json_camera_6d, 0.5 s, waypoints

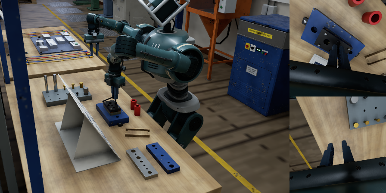R -305 -260 1821, -3 90 44, -90 16 -41, 22. L -158 0 1592, -3 90 43, 75 31 -59, 5. Base. Camera 809, 4 -90 -43
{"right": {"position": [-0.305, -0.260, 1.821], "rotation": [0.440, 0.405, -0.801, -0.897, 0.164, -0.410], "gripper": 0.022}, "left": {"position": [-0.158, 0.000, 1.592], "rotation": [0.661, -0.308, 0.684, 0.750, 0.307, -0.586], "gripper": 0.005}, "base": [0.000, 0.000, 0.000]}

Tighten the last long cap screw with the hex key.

{"right": {"position": [-0.305, -0.260, 1.821], "rotation": [0.440, 0.405, -0.802, -0.897, 0.164, -0.410], "gripper": 0.022}, "left": {"position": [-0.158, 0.011, 1.597], "rotation": [0.660, -0.307, 0.685, 0.751, 0.306, -0.585], "gripper": 0.000}, "base": [0.000, 0.000, 0.000]}
